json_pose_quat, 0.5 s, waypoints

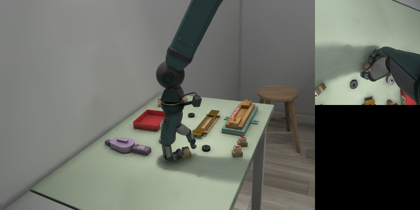R 494 41 24, -46 -39 -80, 61 51 -60, 23, tips 15 32 124, 23 68 98, 5 71 104. Base. Camera 313 731 473, 33 -86 -39, -94 -32 -10
{"arm": {"position": [0.494, 0.041, 0.024], "rotation": [0.135, -0.402, -0.859, 0.288], "gripper": 0.023, "thumb": [0.015, 0.032, 0.124], "index": [0.023, 0.068, 0.098], "middle": [0.005, 0.071, 0.104]}, "base": [0.000, 0.000, 0.000]}

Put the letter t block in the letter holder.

{"arm": {"rotation": [0.134, -0.403, -0.858, 0.288], "gripper": 0.000, "thumb": [0.017, 0.054, 0.120]}}
